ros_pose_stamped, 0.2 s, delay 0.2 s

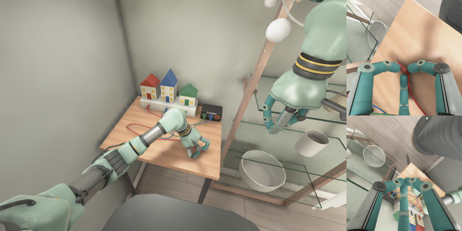R 409 -180 331, 0 -1 -100, -14 99 -1, 0, tips 0 -9 146, 7 2 147, -6 2 147. L 523 -26 6, 5 -52 -85, -90 34 -26, 19, tips 0 17 132, 16 -9 132, -14 -9 132. Base. Head 12 43. Camera 106 17 611, 71 15 -69, 21 -98 0
right_pose: {position: {x: 0.4090, y: -0.1805, z: 0.3309}, orientation: {x: 0.070, y: -0.998, z: 0.005, w: 0.000}}
right_gripper: {position: 0.0000}
right_thumb: {thumb_x: 0.0000, thumb_y: -0.0089, thumb_z: 0.1462}
right_index: {index_x: 0.0067, index_y: 0.0023, index_z: 0.1466}
right_middle: {middle_x: -0.0063, middle_y: 0.0024, middle_z: 0.1467}
left_pose: {position: {x: 0.5229, y: -0.0257, z: 0.0059}, orientation: {x: 0.522, y: -0.809, z: 0.239, w: 0.124}}
left_gripper: {position: 0.0188}
left_thumb: {thumb_x: 0.0000, thumb_y: 0.0171, thumb_z: 0.1321}
left_index: {index_x: 0.0155, index_y: -0.0091, index_z: 0.1325}
left_middle: {middle_x: -0.0144, middle_y: -0.0093, middle_z: 0.1325}
base: {forward: 0.0000, left: 0.0000, turn_left: 0.000}
head: {pan: 0.211, tilt: 0.752}

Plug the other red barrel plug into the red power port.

right_pose: {position: {x: 0.4098, y: -0.1807, z: 0.3305}, orientation: {x: 0.070, y: -0.998, z: 0.005, w: 0.001}}
right_thumb: {thumb_x: 0.0000, thumb_y: -0.0054, thumb_z: 0.1448}
right_index: {index_x: 0.0023, index_y: -0.0005, index_z: 0.1445}
right_middle: {middle_x: -0.0022, middle_y: 0.0004, middle_z: 0.1438}
left_pose: {position: {x: 0.5227, y: -0.0256, z: 0.0012}, orientation: {x: 0.523, y: -0.809, z: 0.238, w: 0.123}}
left_gripper: {position: 0.0096}
left_thumb: {thumb_x: 0.0000, thumb_y: 0.0129, thumb_z: 0.1330}
left_index: {index_x: 0.0115, index_y: -0.0061, index_z: 0.1325}
left_middle: {middle_x: -0.0103, middle_y: -0.0065, middle_z: 0.1325}
